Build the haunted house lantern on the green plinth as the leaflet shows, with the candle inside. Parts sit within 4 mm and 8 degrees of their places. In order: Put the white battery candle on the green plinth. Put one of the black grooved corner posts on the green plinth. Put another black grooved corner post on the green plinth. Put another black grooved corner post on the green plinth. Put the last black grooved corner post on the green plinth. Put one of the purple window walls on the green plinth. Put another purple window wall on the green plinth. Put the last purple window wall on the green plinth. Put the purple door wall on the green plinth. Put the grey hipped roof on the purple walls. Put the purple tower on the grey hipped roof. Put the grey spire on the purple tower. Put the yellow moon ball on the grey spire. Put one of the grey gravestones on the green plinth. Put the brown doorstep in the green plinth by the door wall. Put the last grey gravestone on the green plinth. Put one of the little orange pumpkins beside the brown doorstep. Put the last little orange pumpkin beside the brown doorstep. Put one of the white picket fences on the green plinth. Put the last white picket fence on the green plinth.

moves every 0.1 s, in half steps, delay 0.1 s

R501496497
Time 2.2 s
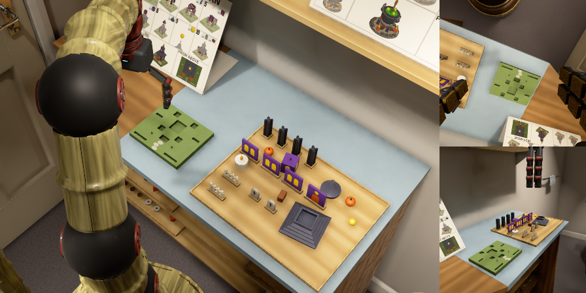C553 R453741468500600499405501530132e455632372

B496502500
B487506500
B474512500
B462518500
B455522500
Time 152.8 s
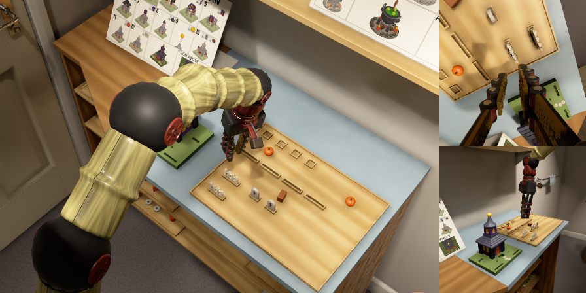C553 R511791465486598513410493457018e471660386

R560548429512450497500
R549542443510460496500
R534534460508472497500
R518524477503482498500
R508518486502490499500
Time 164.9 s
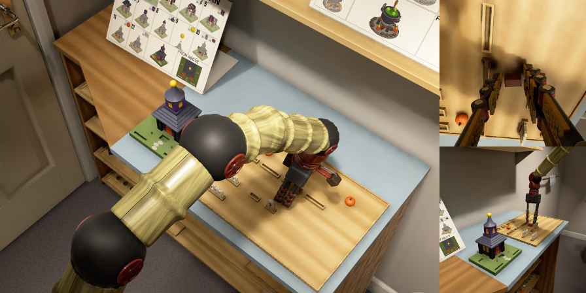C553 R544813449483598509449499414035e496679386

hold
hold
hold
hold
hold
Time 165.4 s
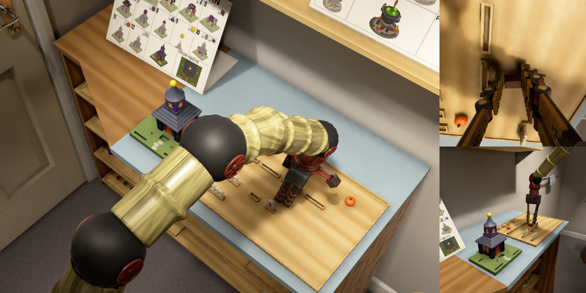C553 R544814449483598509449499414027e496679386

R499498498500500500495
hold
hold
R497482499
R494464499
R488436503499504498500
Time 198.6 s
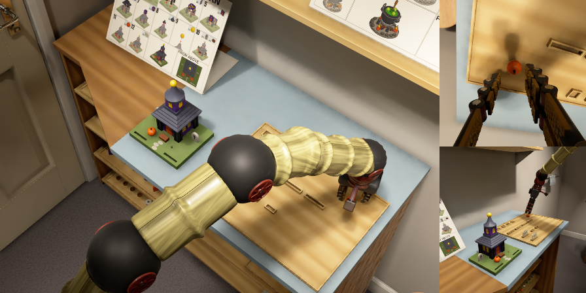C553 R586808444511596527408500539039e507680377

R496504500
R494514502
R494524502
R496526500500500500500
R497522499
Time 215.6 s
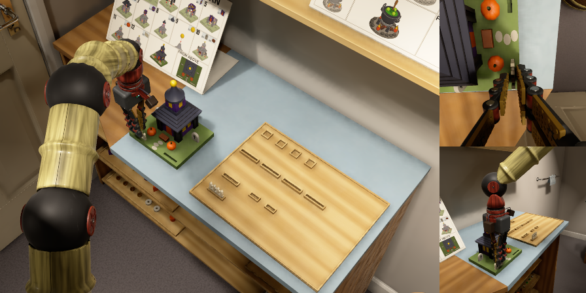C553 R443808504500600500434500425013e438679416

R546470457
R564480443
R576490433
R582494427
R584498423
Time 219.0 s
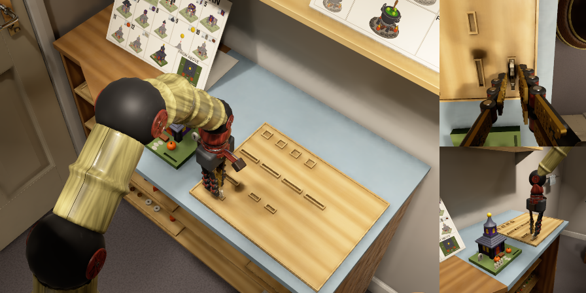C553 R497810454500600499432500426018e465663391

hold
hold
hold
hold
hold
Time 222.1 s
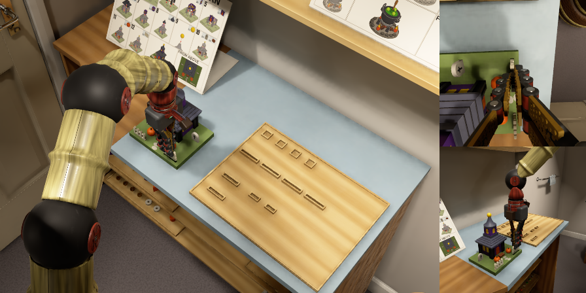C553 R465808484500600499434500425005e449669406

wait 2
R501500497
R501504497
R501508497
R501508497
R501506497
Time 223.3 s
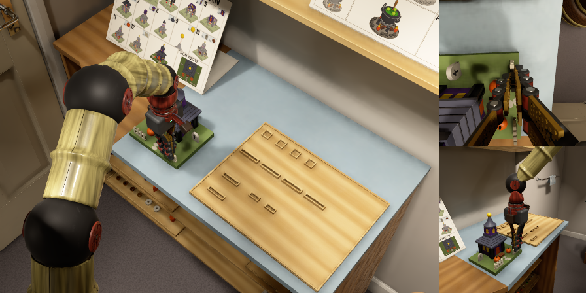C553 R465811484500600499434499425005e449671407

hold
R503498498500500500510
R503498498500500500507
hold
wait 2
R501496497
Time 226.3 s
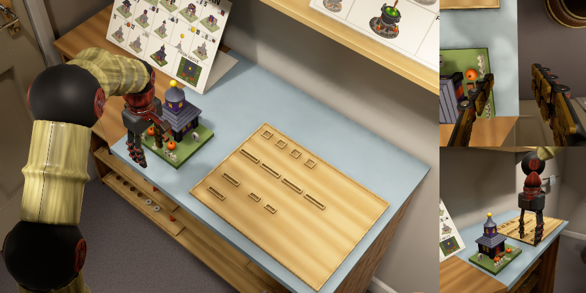C553 R454794471500600500434500425060e442656391

done
